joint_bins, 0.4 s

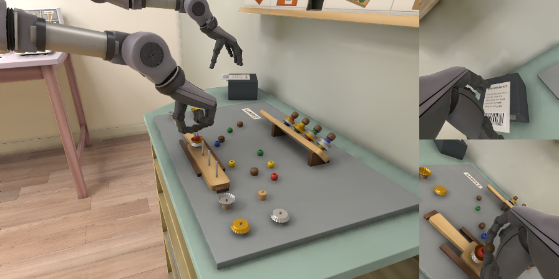R joints -25 24 101 20 -38 4, 337 -395 66, 0 -1 -100, 100 4 0, 5, tips 15 31 108, 22 57 109, 5 45 65, -12 42 58, -27 39 53. L joints 31 -18 51 156 48 -165, 622 -25 130, 0 0 -100, -100 0 0, 96, tips 15 12 123, 26 -105 124, 5 -106 125, -16 -106 122, -40 -102 103. Torso joints 649. Base. Camera 97 -961 351, 39 81 -45, 90 -44 -2

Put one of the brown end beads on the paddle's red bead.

131 127 124 129 129 125 0 128 128 128 128 128 128 128 128 128 128 128 128 128 128 128 128 128 128 128 128 128 255 128 128 128 128 128 128 128 128 128 128 128 128 128 128 128 128 128 128 128
